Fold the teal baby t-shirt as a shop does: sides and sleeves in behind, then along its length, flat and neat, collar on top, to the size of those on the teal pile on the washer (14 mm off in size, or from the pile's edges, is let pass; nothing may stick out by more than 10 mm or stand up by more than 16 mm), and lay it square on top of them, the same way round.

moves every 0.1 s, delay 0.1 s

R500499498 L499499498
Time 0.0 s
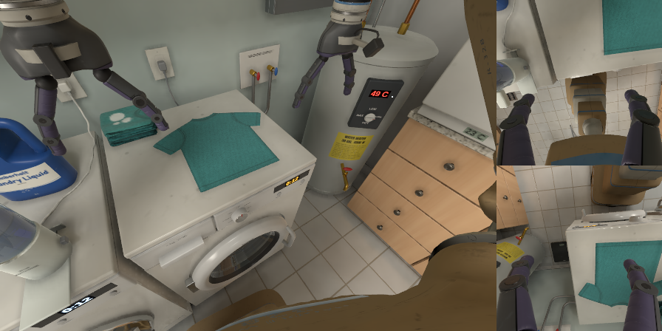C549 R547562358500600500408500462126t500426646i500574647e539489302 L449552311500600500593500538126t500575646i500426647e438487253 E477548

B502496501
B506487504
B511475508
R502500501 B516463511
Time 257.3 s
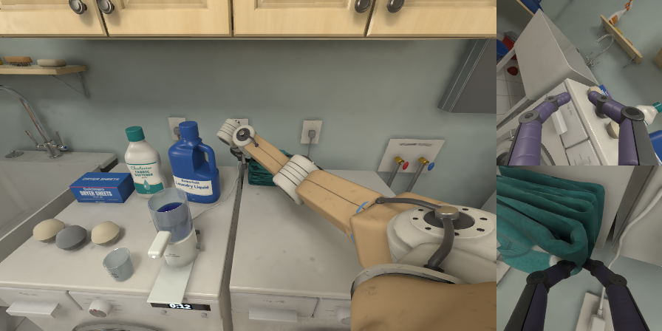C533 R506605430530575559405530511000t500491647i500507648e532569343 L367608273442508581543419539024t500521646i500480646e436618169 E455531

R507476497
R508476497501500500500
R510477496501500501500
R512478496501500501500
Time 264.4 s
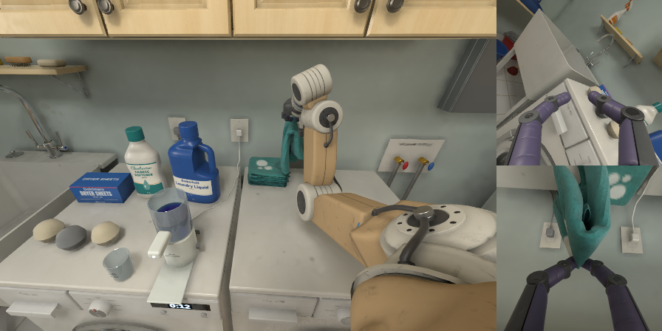C533 R540555407508556582400502509000t500491647i500507648e544586338 L367608274442508581543419539024t500521646i500480646e436618169 E455531

R497500470508500503500e546515491
R497500481e545505496
R498500493501499501500e520499499
hold
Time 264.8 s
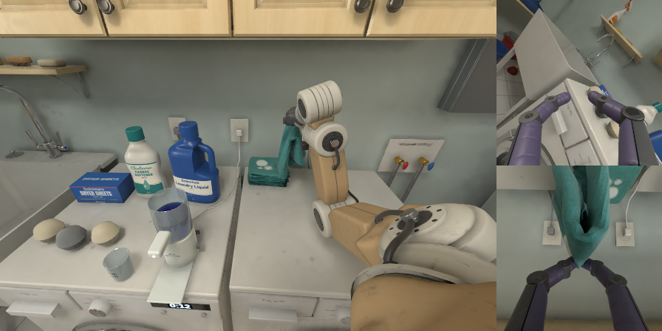C533 R539556398506549587400498508000t500491647i500507648e557590335 L367608274442508581544419539024t500521646i500480646e436618170 E455531

hold
hold
hold
hold
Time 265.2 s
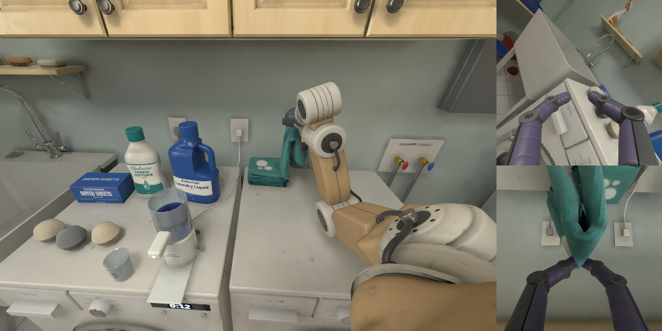C533 R539556398506549587400498508000t500491647i500507648e557590335 L367608274442508581543419539024t500521646i500480646e436618169 E455531

R500498498
hold
hold
hold
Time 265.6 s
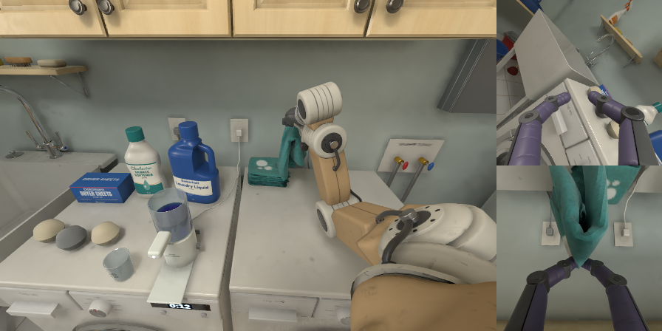C533 R539556398506549587400498508000t500491647i500507648e557590335 L367608274442508581543419539024t500521646i500480646e436618169 E455531

hold
R499498498
R498498499 B499499500
R497498499 B498499499
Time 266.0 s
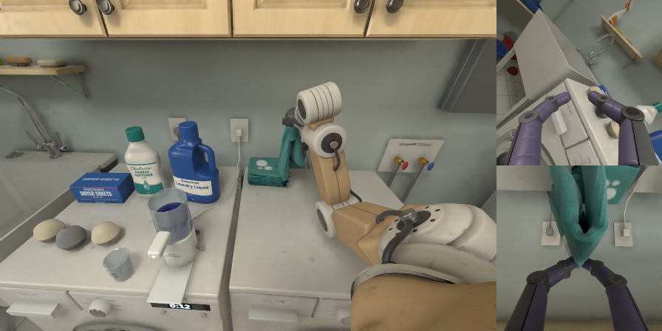C533 R539556398506549587400498508000t500491647i500507648e557590335 L367608274442508581543419539024t500521646i500480646e436618169 E455531

R497498499 B497499499
R495497499 B496498499
R493497500 B495497499
R493498501 B495497499
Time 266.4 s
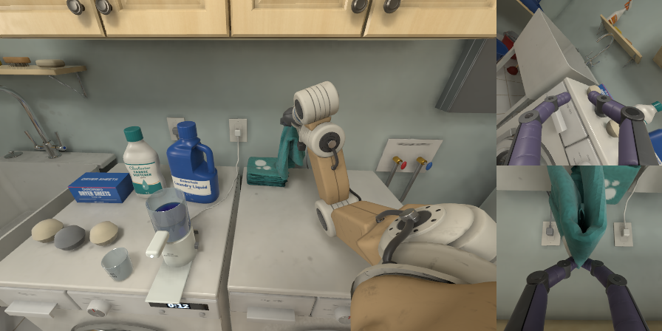C533 R537556398506549587400498508000t500491647i500507648e557589336 L367608274442508581543419539024t500521646i500480646e436618169 E455531

R492498501 B494497498
R491498501500499500500 B493497498
R489498501 B492496498
R488498502 B491496498
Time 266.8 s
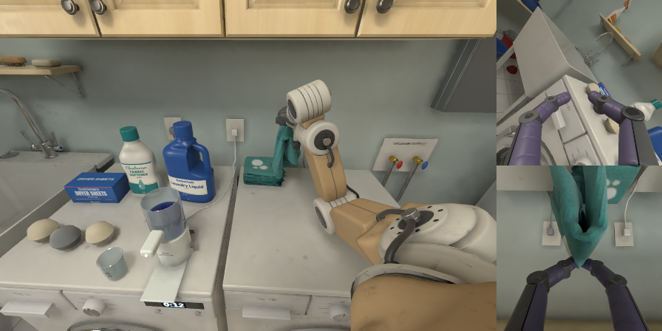C533 R534556399506549587400498508000t500491647i500507648e556588336 L367608274442508581543419539024t500521646i500480646e436618169 E455531

R487499503 B491495498
R487498502500499501500 B490495497
R485498503 B489495497
R485498503 B489495497
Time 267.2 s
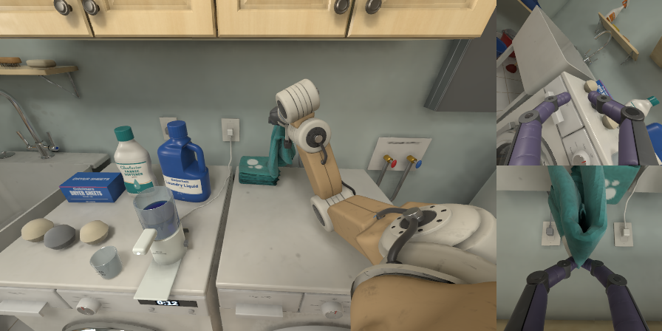C533 R528556401505550587400497507000t500491647i500507648e554586338 L367608274442508581543419539024t500521646i500480646e437618169 E455531

R484498503501499500500 B489494497
R482498504 B487493497
R483498504500499500500 B487493497
R482498503 B486493496
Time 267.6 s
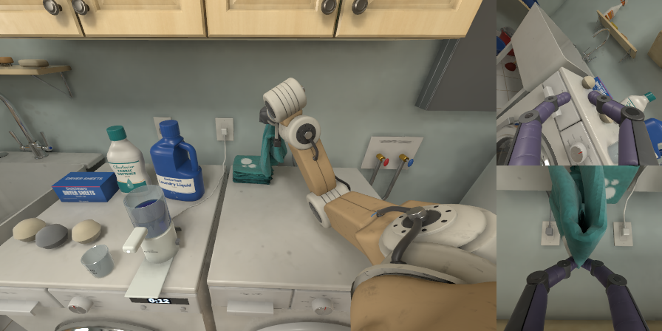C533 R520556404504549587400497506000t500491647i500507648e552583339 L367608274442508581543419539024t500521646i500480646e437618169 E455531

R480499503500498500500 B486493496
R480498503 B486493496
R480498504 B486493496
R479498505 B485493496
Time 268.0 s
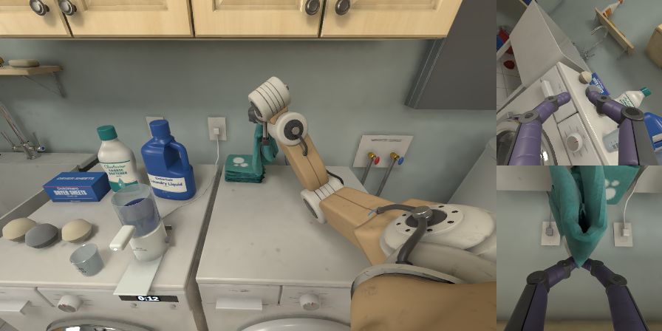C533 R512556406503549587400498505000t500491647i500507648e548581341 L367608274442508581543419539024t500521646i500480646e437618169 E455531

R480498504501498500500 B484493496
R479498504 B484492496
R479498503 B485492496
R477498505500499501500 B484492496
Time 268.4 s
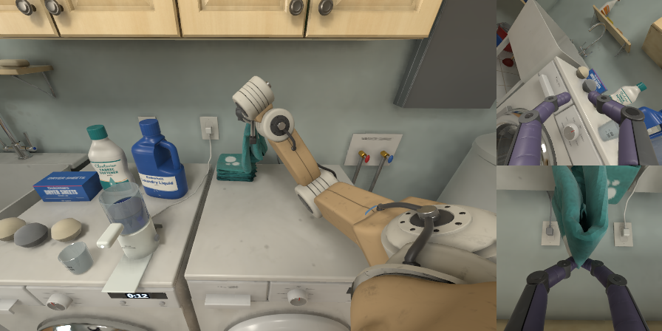C533 R505556408502549587400498504000t500491647i500507648e545578342 L367608274442508581543419539024t500521646i500480646e436618169 E455531

R477498504 B483492496
R478497503500498500500 B483492496
R478498504 B484492496
R477499504 B484491496
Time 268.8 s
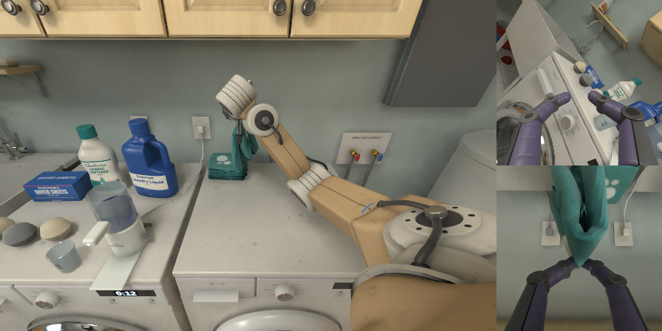C533 R494555411501549587400498502000t500491647i500507648e539573343 L367608274442508581543419539024t500521646i500480646e437618169 E455531

R477498504 B484491495
R478498504500499501500 B484492495
R479498503500498501500 B484493496
R478498503 B484492496
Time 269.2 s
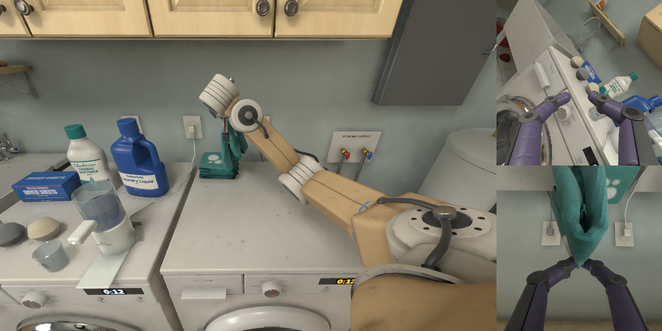C533 R484556413500550587400497501000t500491647i500507648e534569343 L367608273442508581543419539024t500521646i500480646e437618169 E455531

R479497503501499500500 B485492496
R479498504501499500500 B485492496
R480498503 B485493496
R480498502500498500500 B485493496
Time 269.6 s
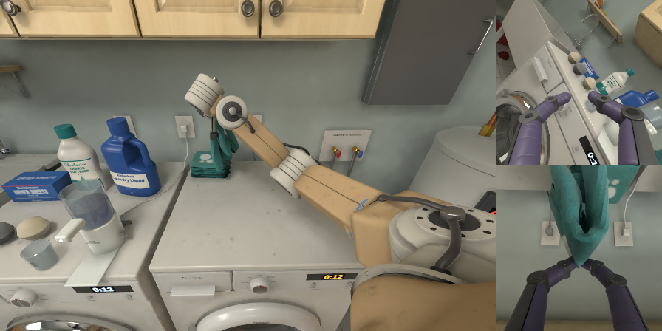C533 R476556415499549587400498500000t500491647i500507648e529565344 L367608273442508581543419539024t500521646i500480646e437618169 E455531

R481498502 B486493497
R482498502 B487493497
R483499503 B487493497
R483498502500499501500 B487494497
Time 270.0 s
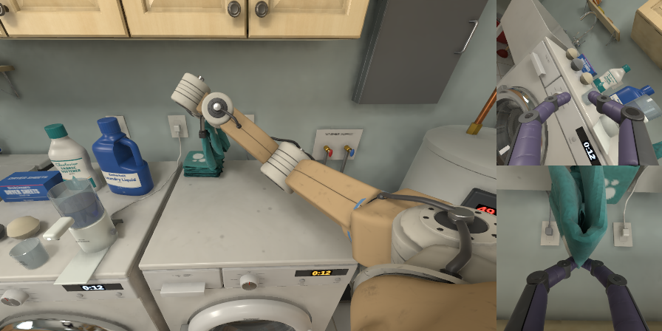C533 R468556417498549587400498499000t500491647i500507648e523560343 L367608273442508581543419539024t500521646i500480646e437618169 E455531

R484498502 B488494497
R485498501 B489494497
R486498501501499500500 B490495497
R487498501 B490495497
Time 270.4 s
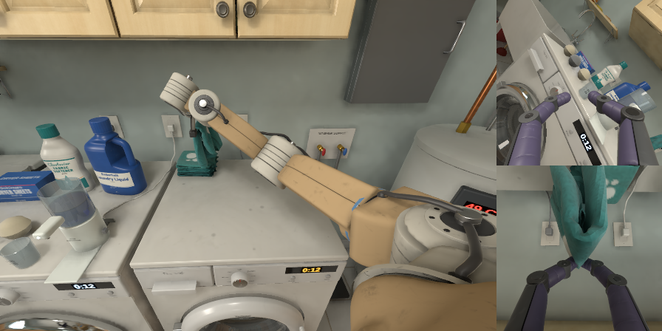C533 R460556419497550587400497498000t500491647i500507648e517555341 L367608273442508581543419539024t500521646i500480646e437618169 E455531

R488497501500499500500 B490495497
R489498501 B491496498
R490498500 B492497498
R491499500 B493497498
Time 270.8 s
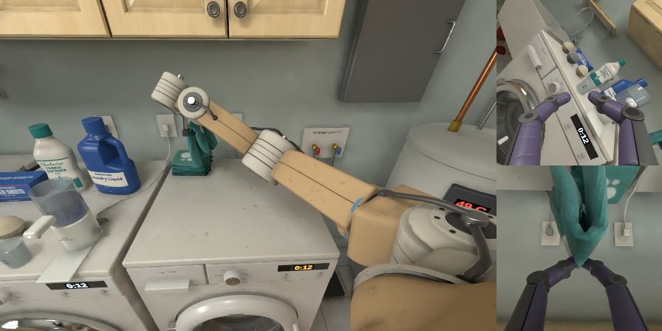C533 R455555420497549587400498497000t500491647i500507648e512551338 L367608273442508581543419539024t500521646i500480646e437618169 E455531

R492498500501499500500 B494496498
R494499500 B495497499
R495499500500499501500 B495498499
R496498499 B496498499
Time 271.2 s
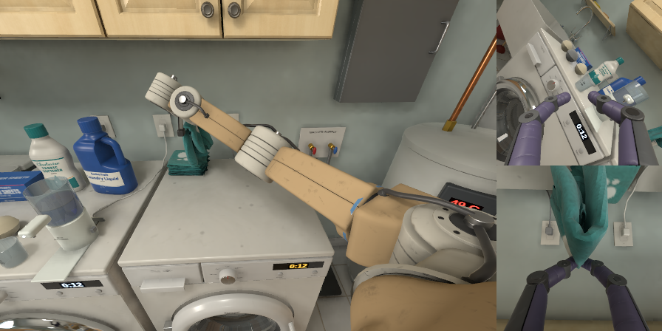C533 R451556421496549587400498497000t500491647i500507648e509549336 L367608273442508581543419539024t500521646i500480646e437618169 E455531

R498497498 B497498499
R499499499
R500499499
hold
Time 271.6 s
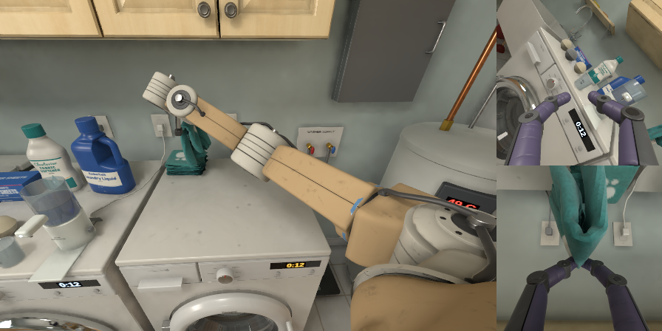C533 R450556421495549587400497496000t500491647i500507648e508548336 L367608273442508581543419539024t500521646i500480646e437618169 E455531

hold
hold
hold
hold
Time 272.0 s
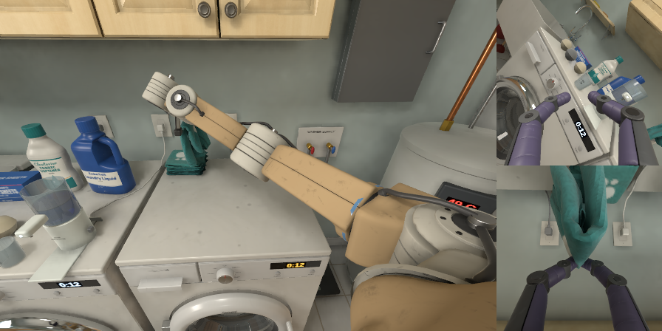C533 R450555421495549587400497496000t500491647i500507648e508548336 L367608273442508581543419539024t500521646i500480646e437618169 E455531

hold
hold
hold
hold
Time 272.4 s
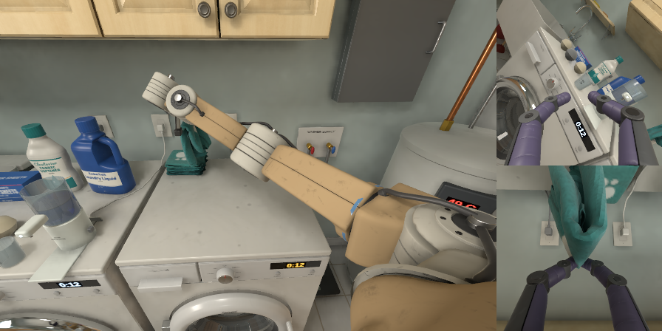C533 R450556421495549587400497496000t500491647i500507648e508548336 L367608273442508581543419539024t500521646i500480646e437618169 E455531

hold
hold
hold
hold
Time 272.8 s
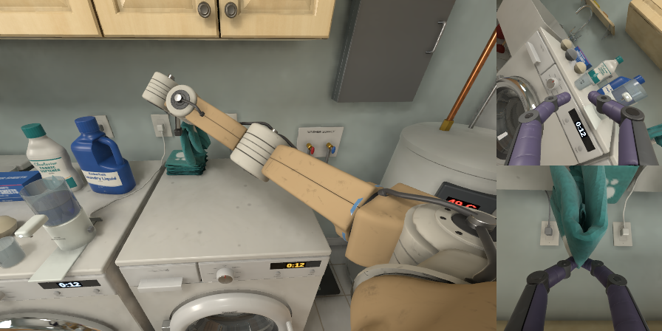C533 R450556421495549587400497496000t500491647i500507648e508548336 L367608273442508581543419539024t500521646i500480646e437618169 E455531

hold
hold
hold
hold
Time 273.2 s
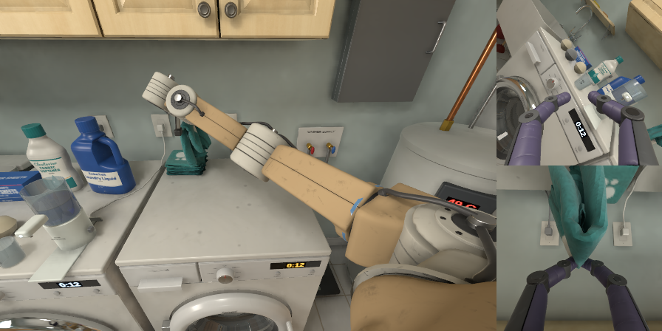C533 R450556421495549587400497496000t500491647i500507648e508548336 L367608273442508581543419539024t500521646i500480646e437618169 E455531

hold
hold
hold
hold
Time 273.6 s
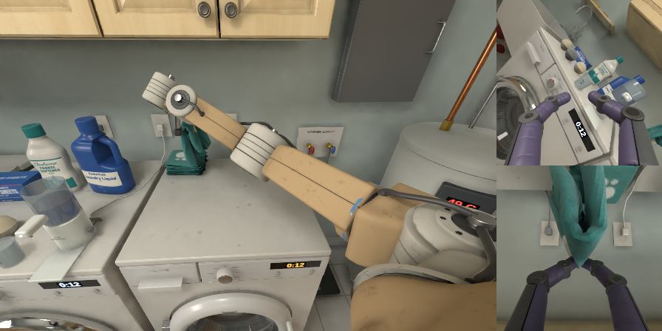C533 R450556421495549587400497496000t500491647i500507648e508548336 L367608273442508581543419539024t500521646i500480646e437618169 E455531

hold
hold
hold
hold
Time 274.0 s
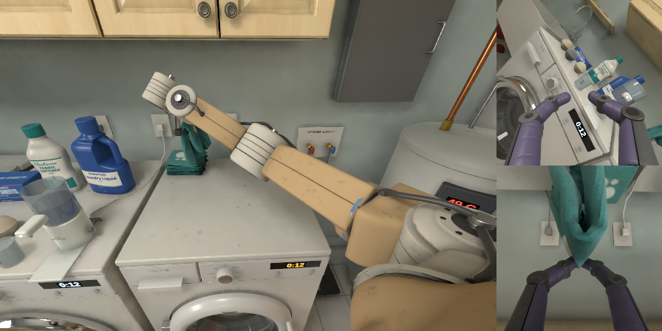C533 R450556421495549587400497496000t500491647i500507648e508548336 L367608273442508581543419539024t500521646i500480646e437618169 E455531

hold
R495499487499500501500
R489499476499499502500
R485499470498499502500
R486499470498500502500
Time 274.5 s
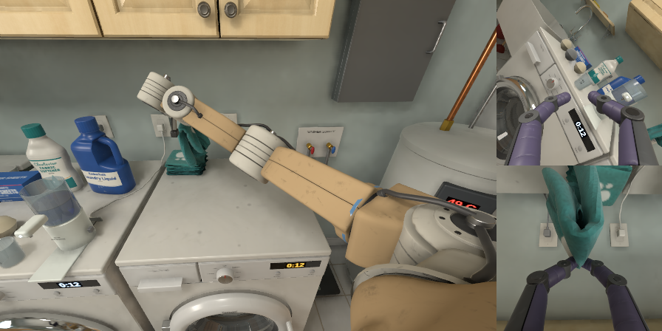C533 R447556416494550586400496496000t500491647i500507648e508549336 L367608273442508581543419539024t500521646i500480646e437618169 E455531

R486500471498500502500
R487500471498499502500
R487500471498499502500
R487500470498499503500
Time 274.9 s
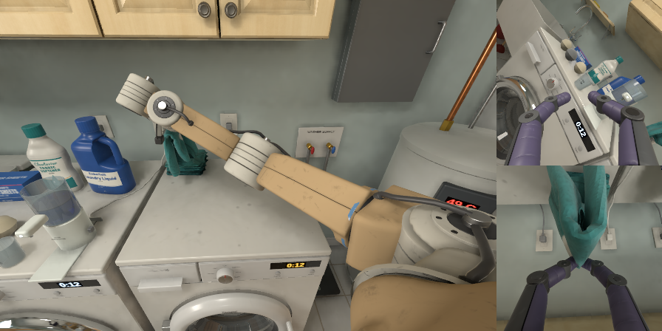C533 R440556403491552585400492495000t500491647i500507648e504552333 L367608273442508581543419539024t500521646i500480646e437618169 E455531

R488500470498500503500
R488501471498500502500
R487501470498500502500
R488501470498500503500
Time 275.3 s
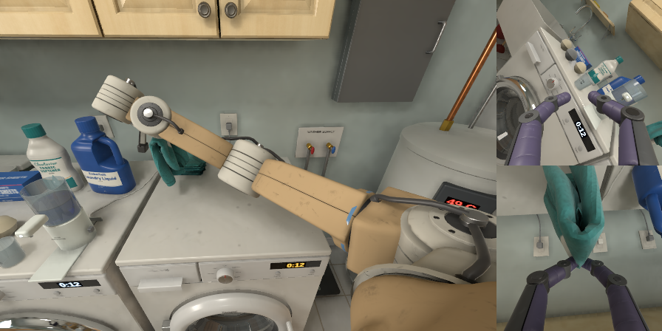C533 R435557393489554584401489494000t500491647i500507648e502554330 L367608273442508581543419539024t500521646i500480646e437618169 E455531

R488501470498499503500
R488501470498499503500
R489502471498500503500
R489502470498500503500
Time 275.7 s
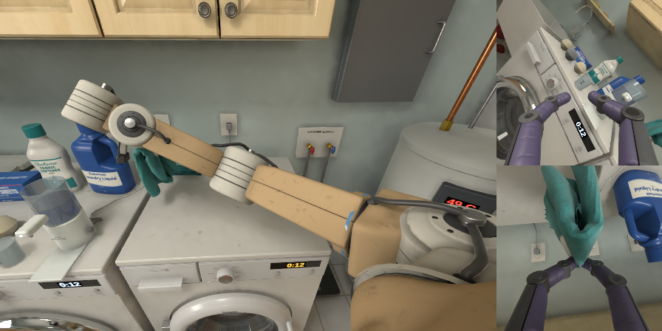C533 R428558379486556582401484494000t500491647i500507648e497555326 L367608273442508581543419539024t500521646i500480646e437618169 E455531

R491503470498499503500
R492503469498499503500
R495503471498500503500
R496502470499500503500
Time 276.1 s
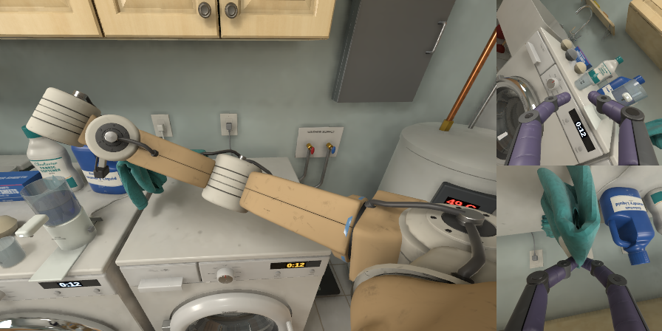C533 R424560368483557580402480493000t500491647i500507648e495557323 L367608274442508581543419539024t500521646i500480646e437618169 E455531

R497503469499499503500
R497504470499499503500
R498505469498499503500
R498505469498500503500
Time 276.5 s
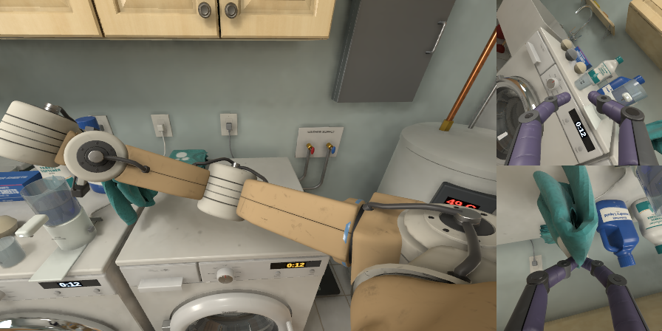C533 R421562354479557579403475493000t500491647i500507648e492560319 L367608274442508581543419539024t500521646i500480646e437618169 E455531

R498505468499500504500
R499504471499499503500
R500503482
R501500494499500501500
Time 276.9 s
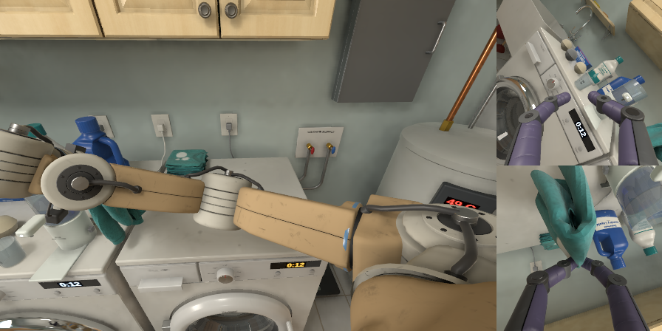C533 R420564343476557578405471492000t500491647i500508648e491561317 L367608274442508581543419539024t500521646i500480646e437618170 E455531

R502499500
hold
hold
hold
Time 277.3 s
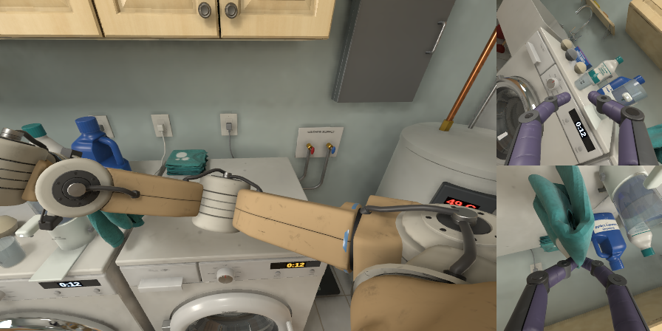C533 R420565341476558578405470492000t500491647i500508648e491562316 L367608274442508581543419539024t500521646i500480646e437618170 E455531

hold
R503499502
hold
hold
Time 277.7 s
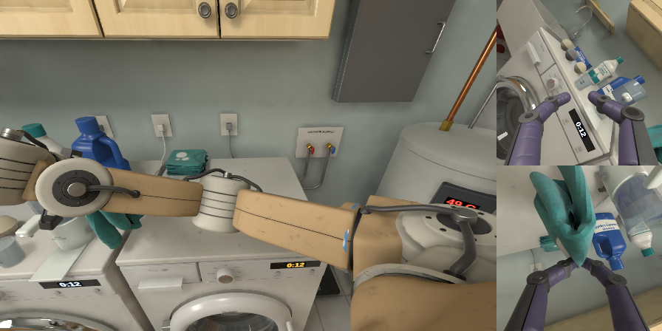C533 R420565342476558578405470492000t500491647i500508648e491562316 L367608274442508581543419539024t500521646i500480646e437618170 E455531

hold
hold
hold
hold
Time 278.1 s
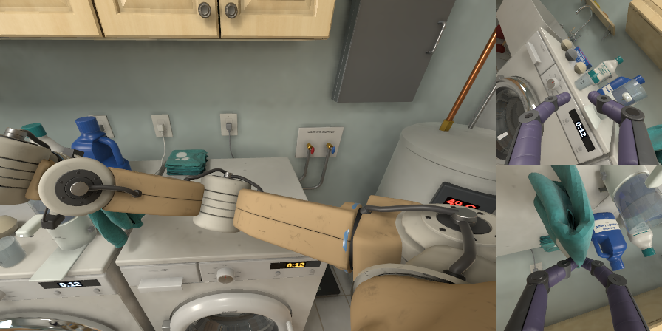C533 R420565342476558578405470492000t500491647i500508648e491562316 L367608274442508581543419539024t500521646i500480646e437618170 E455531

hold
hold
hold
hold
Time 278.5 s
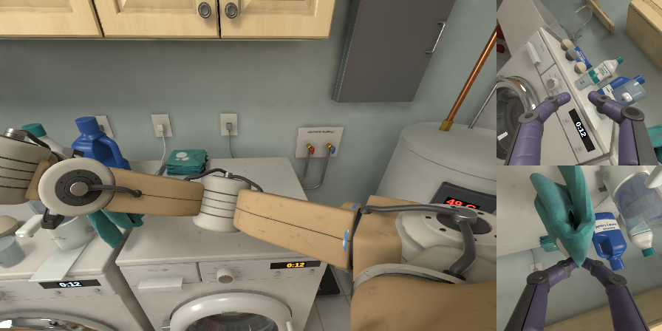C533 R420565342476558578405470492000t500491647i500508648e491562316 L367608274442508581543419539024t500521646i500480646e437618170 E455531

hold
hold
hold
hold
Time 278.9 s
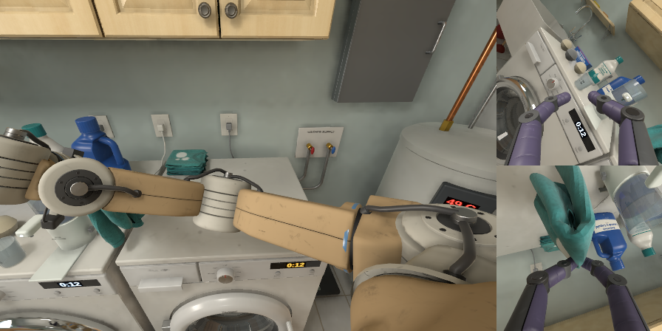C533 R420565342476558578405470492000t500491647i500508648e491562316 L367608274442508581543419539024t500521646i500480646e437618170 E455531

hold
hold
hold
hold
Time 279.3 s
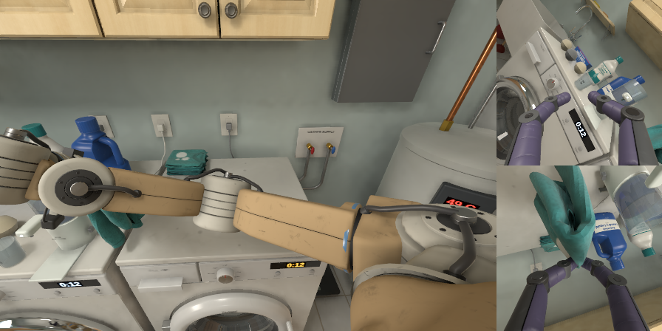C533 R420565342476558578405470492000t500491647i500508648e491562316 L367608274442508581543419539024t500521646i500480646e437618170 E455531

hold
hold
hold
hold
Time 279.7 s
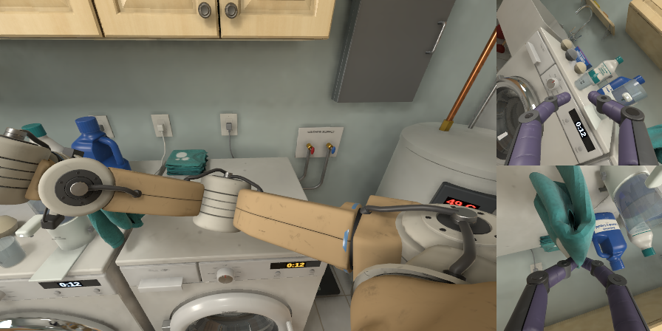C533 R420565342476558578405470492000t500491647i500508648e491562316 L367608274442508581543419539024t500521646i500480646e437618170 E455531

hold
hold
hold
R505508499500500501500
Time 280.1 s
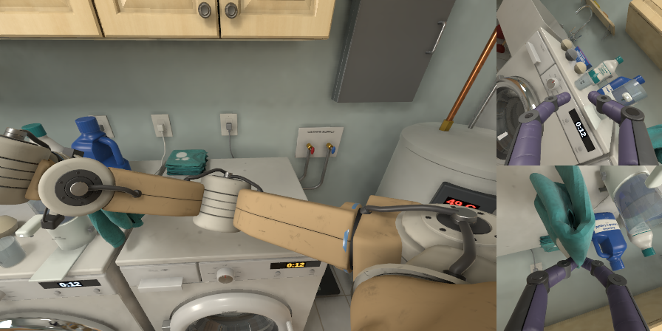C533 R420565342476558578405470492000t500491647i500508648e491562316 L367608274442508581543419539024t500521646i500480646e437618170 E455531

R509516498500500503500
R512520499500500504500
R514518500500500504500
R516516501500501504500
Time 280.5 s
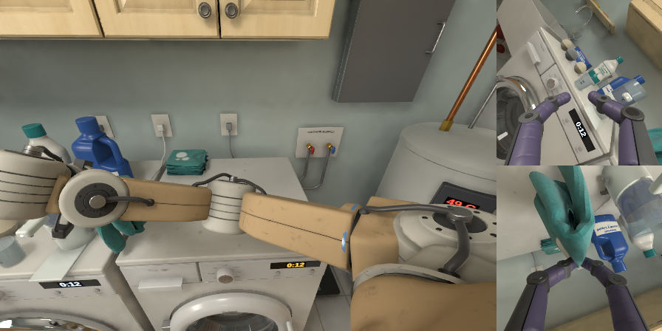C533 R423572341473557578406467492000t500491647i500508648e496568320 L367608274442508581543419539024t500521646i500480646e437618170 E455531

R518515501500501505500
R519514501500500505500
R520515502500500505500
R519515502500500505500
